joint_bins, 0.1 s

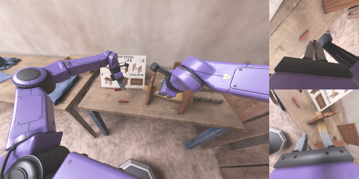R joints 150 29 61 119 91 62 -17, 460 -13 313, 53 25 -81, 85 -18 50, 48. L joints 117 48 60 84 99 97 -46, 541 234 174, -14 -32 -94, -67 -66 32, 14. Torso joints 663. Base. Head 16 46. Camera 128 23 620, 67 20 -72, 28 -96 0

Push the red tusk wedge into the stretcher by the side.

134 118 130 128 125 127 129 121 129 117 131 122 134 137 135 0 128 128 128 128 128 128
